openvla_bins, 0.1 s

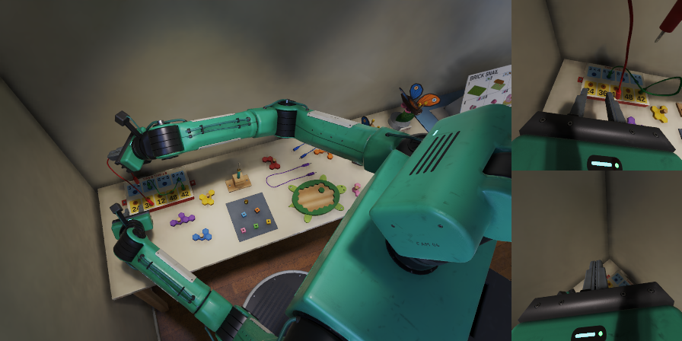R -390 -41 827, -84 14 52, 19 -83 53, 0. L -410 135 1015, -32 -34 89, 93 -27 23, 35. Base. Camera 1108, 6 -53 -85

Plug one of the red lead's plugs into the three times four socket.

128 128 128 128 128 128 1 128 128 128 128 128 128 81 128 128 128
